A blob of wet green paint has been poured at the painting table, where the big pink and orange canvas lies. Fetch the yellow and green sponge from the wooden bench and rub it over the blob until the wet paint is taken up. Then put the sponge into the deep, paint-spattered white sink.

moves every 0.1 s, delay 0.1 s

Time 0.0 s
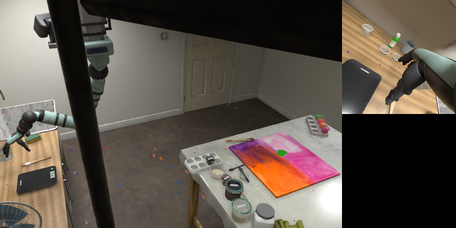C531 R274754557500600500408500460096t515488623i526605624m505606625r484606622l460602603e358736605

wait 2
Rr501490501l500498501
Rr504458494l505476507
Rr505437467l511447495
Rr503451447l512441467
Rr501479455l507464454
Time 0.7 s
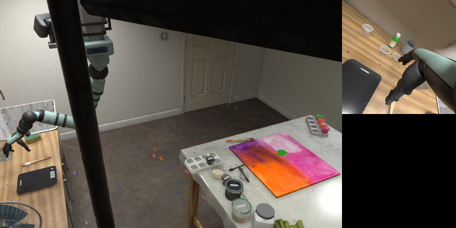C531 R274754557500600500408500460096t515488623i526605624m505606625r488560612l467573609e358736605

Rl501491467
Rr500501493l499502486
Rl500501494
R498501505499502500500t500504501i500497501m500496500r500500499
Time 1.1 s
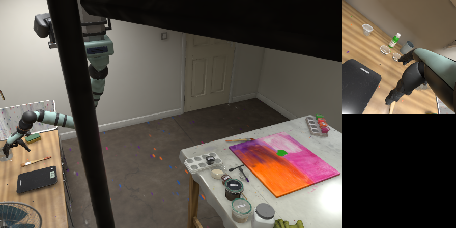C531 R274754557500600500408500460096t515488623i526605624m505606625r489540567l473538563e358736605

R494503514497505499500t500505501i500495501m500495500
R490505524495509499500t500504501m500495500
R488506531494512499500t500503501i500497500m500499500
R487507537493514499500t500511502i500497501m500496500r500500499l500500499
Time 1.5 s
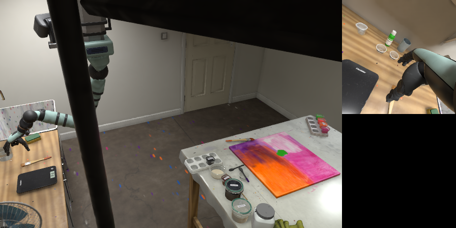C531 R271755563501600496405499468094t515492624i525600626m505602625r489540566l473538560e359736608

R487507541492515500500t500502500i500499500m500498500r500501500
R487506544492516501500t500503500i500498500m500497500
R489506546492516501500t500511501i500493501m500493500r500500498l500500498
R491506547493516501500t500499500i500501500m500499500r500499500l500500501
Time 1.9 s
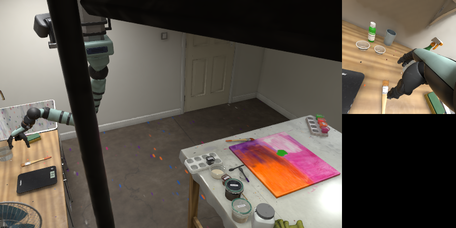C531 R265759580499599483401497490086t515497625i525598626m505599625r489541566l473538559e364738614

R492506548493517501500t500495499i500502499m500502500l500500501
R495506548493517502500r500500501
R496505550494517503500
R499505550494516503500
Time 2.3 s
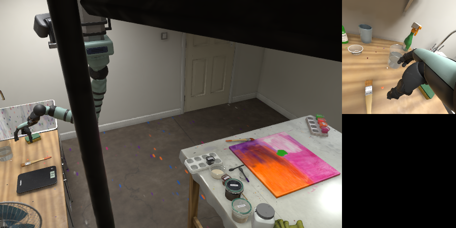C531 R261762601492596473401496516086t515497625i525598625m505598625r489540566l473538559e368740618

R500505550495516503500
R503506551495517503500
R505506550495517503500
R508505551495517504500
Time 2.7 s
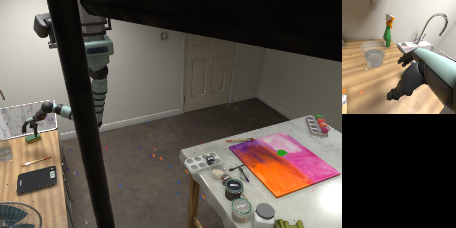C531 R261764623480593468409495541087t515496625i525598625m505598625r489540566l473538559e374741621

R510505551496517504500
R512506548497516503500
R511504541498514503500
R511503533498512503500
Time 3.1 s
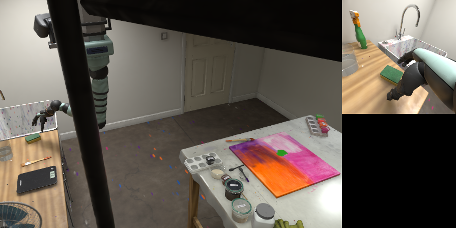C531 R264766645467589468423494563087t515496625i525598625m505598625r489540566l473538559e380742622

R509503525499509502500
R505502515500505501500
R502501505500502500500
hold
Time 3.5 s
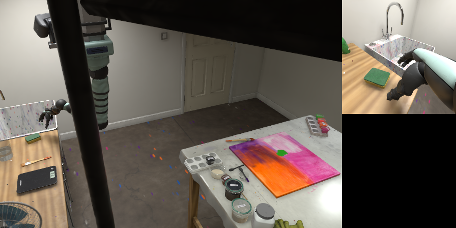C531 R268767657460587471432493573087t515496625i525598625m505598625r489540566l473538559e383743622

hold
R491504495
R480508490
R471512486
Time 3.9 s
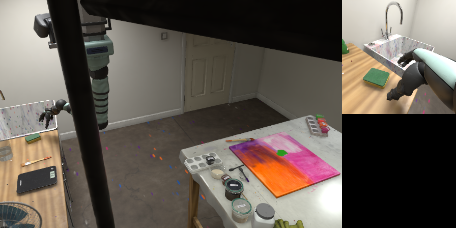C531 R266768656460587471432493573087t515496625i525598625m505598625r489540566l473538559e382743622

R467517484
R468527484
R473534485t500501500i500498500m500498500
R483534489t500502500m500499500
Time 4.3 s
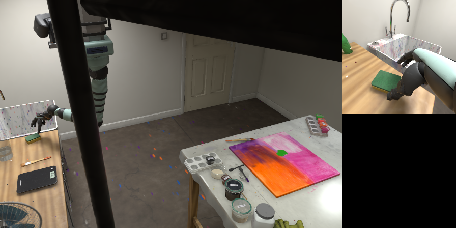C531 R252777649460587471432493573087t515496625i525598625m505598625r489540566l473538559e373741623

R491528494t500508501i500495501m500496500r500500498l500500499
R497521497t500502500i500497500m500497500r500500501l500500501
R498514498t500501500m500499500r500500501l500500501
R499508499t500506500i500496500m500497500r500500499l500500499
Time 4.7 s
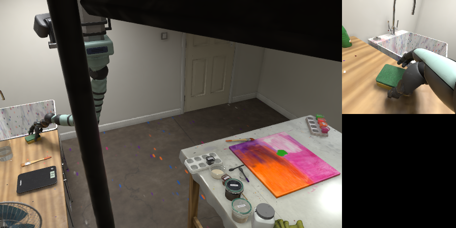C531 R247789646460587471432493573078t515501625i525593626m505595625r489540565l473538559e368740622

Rt500500499i500501500m500499500r500500499l500500499
R500500500500499500500t500504500i500497500m500496500
Rt500499500i500498500m500498500r500500501l500500501
Rt500503500i499495500m500495500
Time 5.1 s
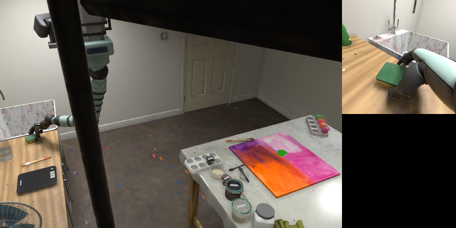C531 R247791646460587471432493573075t515503624i525592625m505593625r489540565l473538559e368740623

Rt500506500i499493500m500493500
Rt500509500i499490500m500491500
Rt500510500i499490500m500490500
Rt500510500i499489500m500489500
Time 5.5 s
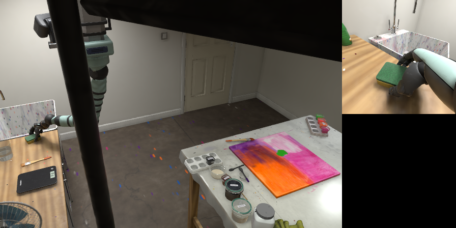C531 R247791646460587471432493573062t515508625i524584625m505585625r489540566l473538560e368740623

Rt500510500i499489500m500488500
Rt500498500i500495500m500494500
Ri499494499m500494499
Rt500504499i500496499m500497499
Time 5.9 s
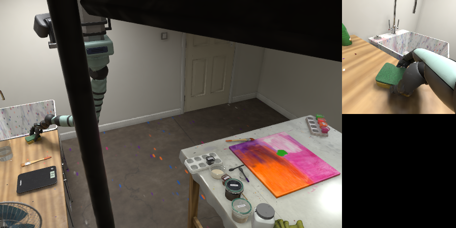C531 R247791646460587471432493573052t515509625i523575626m505576626r489540566l473538560e368740623

Rt501515499i499493499m500494498r500500498l500500498
Rt501522498i499491499m500492498r500500497
Rt501520498m500491498r500500497l500500497
Rt501518497i499490498m500491498r500500497
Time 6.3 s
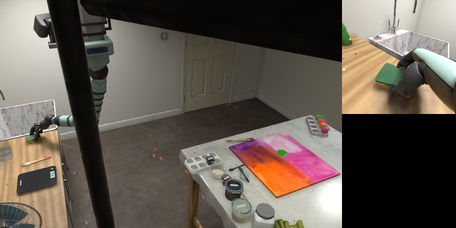C531 R247791646460587471432493573044t515514624i523572625m505573625r489540564l473538558e368740623

Rt501517497i499490498m500490498r500500497l500500498
Rt501516497i499490498r500500497l500500498
Rt501516497i499491498m500491498r500500497l500500498
Rt501514498r500501497l500500498
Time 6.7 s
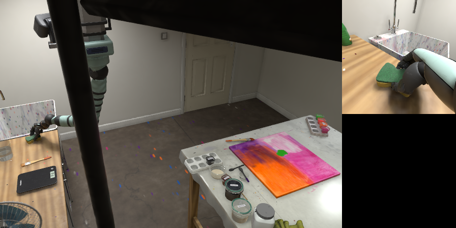C531 R247791646460587471432493573032t515521624i522567625m505568625r489540560l473538555e368740623

R500497500t501509499i499494499m500494499l500501498
R500489500t500506499i500495499m500496499r500501498l500501498
R501480499t500505499m500496499r500501499
R502471497t500505499i500496499m500496499r500501500l500501499
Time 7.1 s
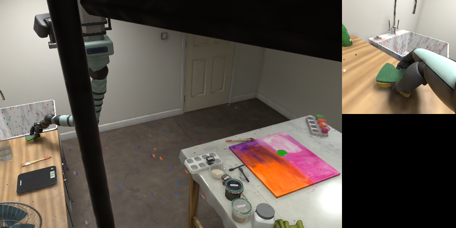C531 R247788646460587471432493573032t515519624i522566625m505567625r488541557l473539553e368740622

R504465493500498500500t501505500i500497500m500497500r500500502l500500501
R507462487499496501500t501505500r500499503l500500502
R512464480499495501500m500497499r500499504l500499503
R517470474499494500500t500507499i500496499l500499503
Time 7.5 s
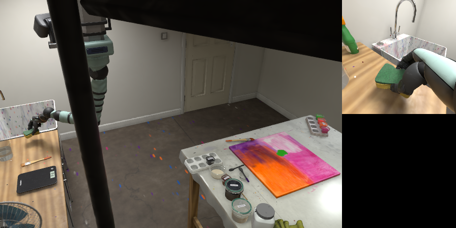C531 R249774642460587470430493571038t515515625i522567626m505568626r488541559l473539553e371740622

R519475469499493500500t500507499r500500503
R522481467499493501500l500500502
R522486467499494501500t501508500r500499502
R520490469499495500500t501512499i500494499m500494498r500499500
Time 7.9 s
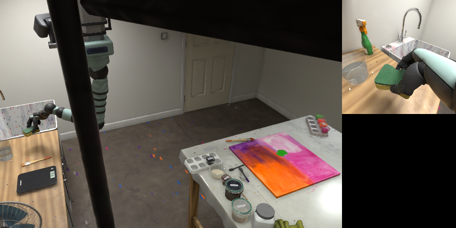C531 R258762629462586465424493564039t514514624i522567626m505569626r489541563l473538556e379742619

R516492474499496500500t501514499r500500497l500500498
R512495480499496500500
R508497487t501511499l500500498
R503498494t501508499i500496499m500496499r500501499l500501498
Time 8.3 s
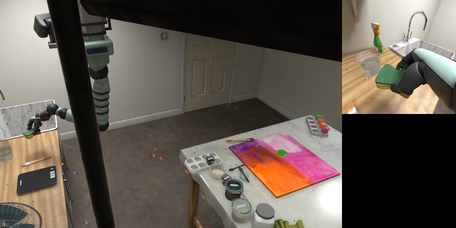C531 R266759618465585462420493559036t515516625i522566626m505568626r489541561l473538555e386743617

Rt501507499l500501499
Rt500506499i500497499m500497499r500500501l500500501
R500501500r500499502
Rt501511499i500495499m500495498r500499503l500499502
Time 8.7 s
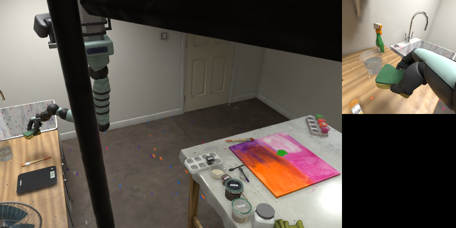C531 R266758616465585461419493558038t515515625i522567626m505568626r488541560l473539554e387743617

Rt501517498i499492498m500492497r500500501
Rt502523496i499489497m500489496r500501498l500501498
Rt502522496l500500498
Rr500500497l500500498
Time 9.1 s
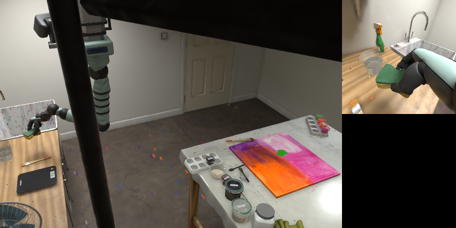C531 R266758616465585461419493558032t515519624i522565625m505566625r489541561l473538555e387743617

Rt501514497m500493498r500501497l500501498
Rt501511498i500494499m500494498l500501498
Rt501508499i500495499m500496499r500501498l500501498
Rt501506499i500496499
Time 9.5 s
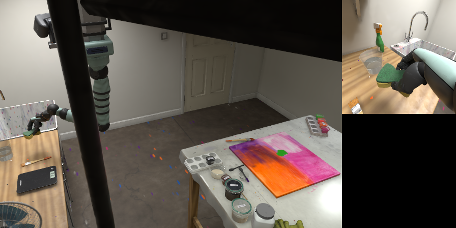C531 R266758616465585461419493558028t515522624i522564625m505565625r488542558l472539552e387743617

Rt500506499i500496499m500496499r500500501l500500501
Rt500506499m500496499r500499502
Rt500507499i500496499r500499503l500499502
Rt501507499m500497499r500499503l500499503 B499501502
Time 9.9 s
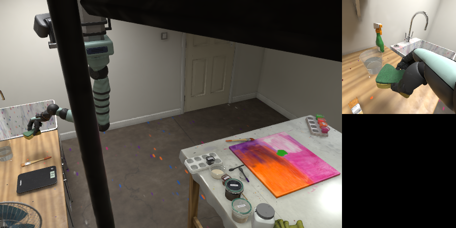C531 R266758616465585461419493558033t515517625i522565626m505566626r488542558l472539553e387743617

Rm500496499r500499503 B494503508
Rt501511499i500495499m500495498 B486506518
Rt501514499i499493499m500493498r500500499l500500499 B477510529
Rt501516498i499493498r500501497l500501498 B470513539
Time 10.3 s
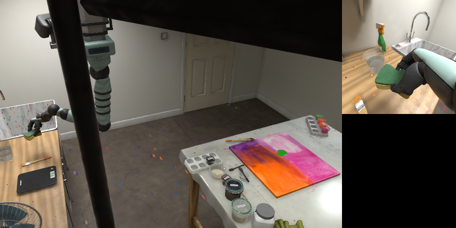C531 R269758613466585461418493556035t515516625i522565626m505567626r489541561l473538555e390743617

Rt501514498 B463515548
Rt501510498i500495498m500495498r500501498l500501498 B457518555
Rt501508499i500496499l500500499 B452520562
Rt501507499i500497499m500496498r500500501l500499500 B448521567
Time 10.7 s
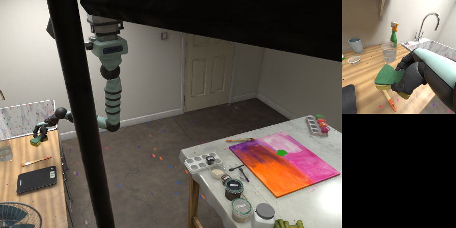C531 R289758596472585456410493544031t515518625i522564625m505566626r488542558l472539553e407743617

Ri500497500m500497499r500499502l500499502 B444522572
Rm500496499r500499502 B441523575
Rt500511499i500494499m500495499 B440523577
Rm500494498 B439523578
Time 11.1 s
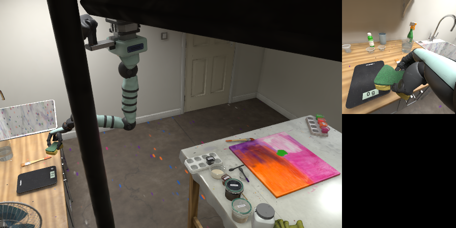C531 R322758575482585451403493523035t515517625i522566626m505567626r488541560l473539554e433743622

Rt500510499i500495498m500495498 B440523577
Rt501508499i500496499 B442522575
Rm500496499r500500501l500500501 B446521570
Rt501509499 B450520565
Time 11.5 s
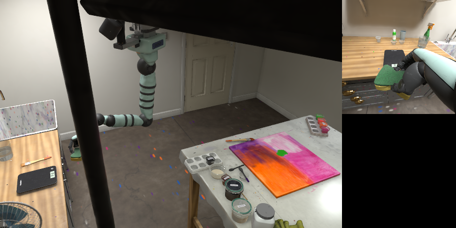C531 R363759562495586448400493499034t514517625i522565626m505567626r488541560l473539555e459743634

R500499500499499500500t501511499i500494499m500495498 B454519560
B460517552
Rt501510499l500500499 B466514544
Rt501509499i500495499 B473511535
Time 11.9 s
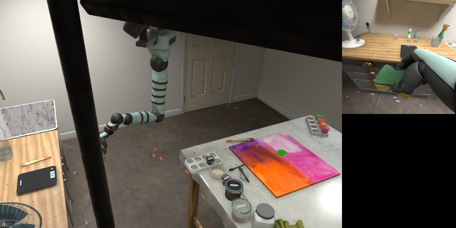C531 R396758559505585448402493480035t515516625i522565626m505567626r489541561l473539555e478743647

Rt501508499i500496499m500496499l500499500 B481509525
R500500499r500500501l500500501 B489506515
Rl500500502 B496502506
B499504505
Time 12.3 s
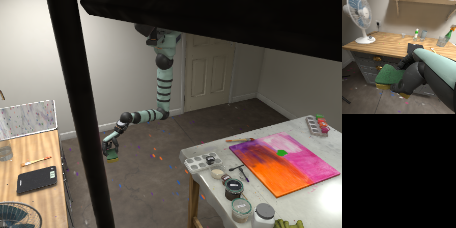C531 R411758559509585448404493472036t515515625i522566626m505567626r489541561l473538555e485743654

Rt501510499 B498510510
Rm500495498 B495518518
Rl500500499 B492526526
Rr500500499 B490533533
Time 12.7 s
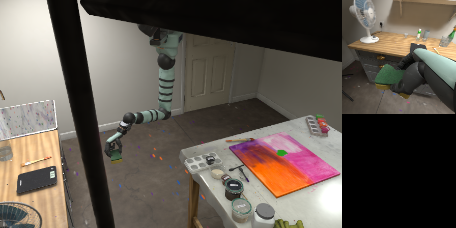C531 R418758557511585449405493469036t515515625i522566626m505567626r489541562l473538557e489743654

B489538539
Rt501511499i500495499 B487543544
Rl500500499 B485548549
B484553554
